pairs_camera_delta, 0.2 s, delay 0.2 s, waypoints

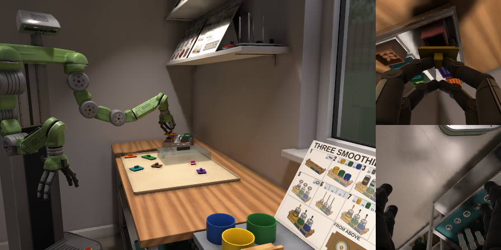R -527 265 1182, 1 99 16, 45 -15 88, 126, tips 18 -74 147, 18 74 147, -18 74 147, -18 -74 147. L -128 36 2015, 17 80 58, -90 -12 43, 7, tips 19 11 146, 18 -12 146, -18 -6 144, -18 7 144. Base. Camera 480, -1 -99 -16

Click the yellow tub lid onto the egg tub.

R: position x=-1 y=+0 z=+0 thumb thumb_x=+0 thumb_y=+0 thumb_z=+0 index index_x=+0 index_y=+0 index_z=+0 middle middle_x=+0 middle_y=+0 middle_z=+0 ring ring_x=+0 ring_y=+0 ring_z=+0 | L: position x=+5 y=-14 z=+43 rotation rx=+1.0 ry=-18.9 rz=-5.2 grip=-7 thumb thumb_x=+0 thumb_y=-9 thumb_z=-4 index index_x=+1 index_y=+12 index_z=-6 middle middle_x=+0 middle_y=+8 middle_z=-3 ring ring_x=+0 ring_y=-7 ring_z=-4 | base forward=+0 left=+0 turn_left=+0.0
